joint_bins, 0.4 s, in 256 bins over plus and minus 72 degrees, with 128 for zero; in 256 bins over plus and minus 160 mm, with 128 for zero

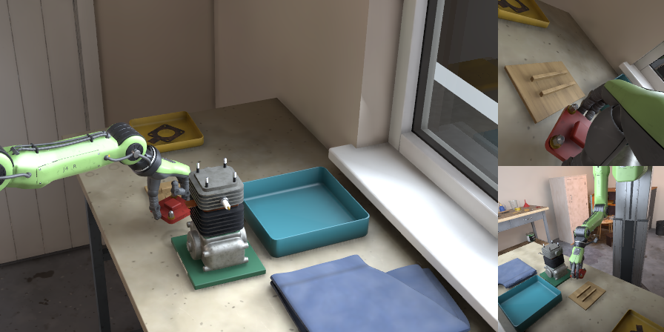R joints 3 -2 82 -47 -13, 507 -145 58, 4 -10 -99, 98 18 2, 69, tips 15 4 124, 24 88 125, 6 87 125, -10 43 56. Torso joints 856. Base. Camera -236 -1418 1039, 51 69 -52, 81 -59 1

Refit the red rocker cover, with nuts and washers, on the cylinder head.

128 128 153 102 128 143 128 127 129 128 128 128 128 128 128 128 128 128 128 128 128 128
